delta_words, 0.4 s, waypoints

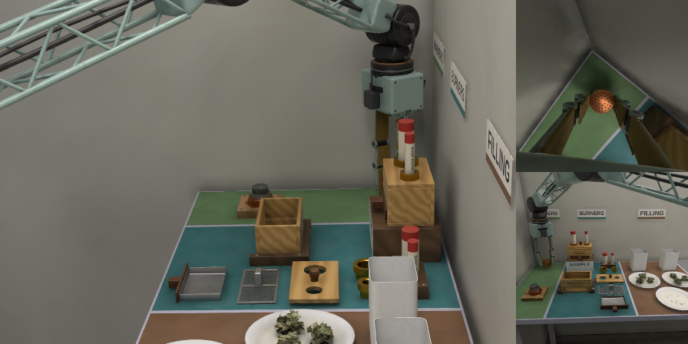R 258 650 1765, 0 100 0, 43 0 -90, 57. Camera 706, -2 33 94, 100 5 0

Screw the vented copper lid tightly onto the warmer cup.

R left 78 up 42 ccw 4 close 5
